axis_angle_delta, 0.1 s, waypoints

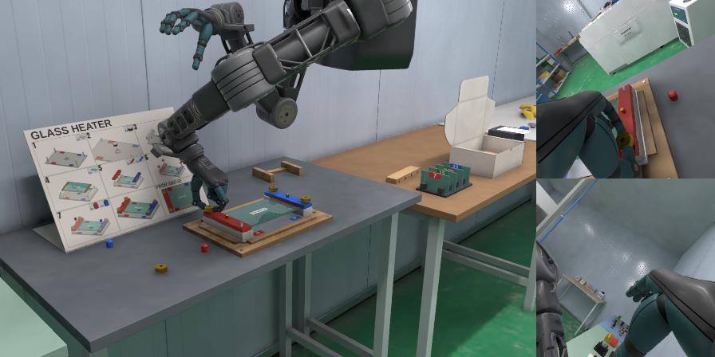R 420 41 449, 46 54 -70, 44 54 71, 96, tips 15 -12 123, 21 106 124, 4 106 125, -13 107 122. L 379 54 50, -1 0 -100, 73 -69 -1, 10, tips 19 -29 107, 18 -64 109, 7 -45 62, -10 -43 56. Base. Camera 528 1296 546, -22 -92 -31, -97 23 0

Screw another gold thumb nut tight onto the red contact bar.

right position: 0.0 0.0 0.1; rotation: -0.16 -0.36 -0.92 0.4
left position: 0.0 -0.1 0.1; rotation: 0.01 0.00 1.00 31.2; gripper: 1.5; thumb: 0.0 0.3 0.1; index: -0.1 -0.3 0.0; middle: 0.0 0.0 0.1; ring: 0.0 0.0 0.0
base: 0.0 0.0 0.0
